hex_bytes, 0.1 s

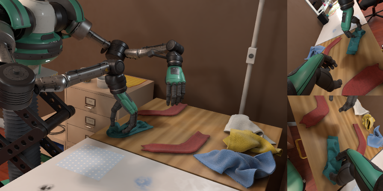R -60 461 983, -35 94 -3, 93 35 7, 27, tips 15 26 124, 21 68 125, 3 68 125, -13 68 122, -28 71 109. L 131 408 1139, 1 100 0, 1 0 100, 42, tips 15 -18 124, 21 -75 125, 4 -75 126, -13 -76 122, -27 -78 109. Base. Camera 670, 2 33 94, 100 -7 0

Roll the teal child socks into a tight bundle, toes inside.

8048127FC79280C7FDAEE7FF7EC8008008128008068128008008158007FF810800800800800800800800902800800800800800800800800800800800800800800800800800800
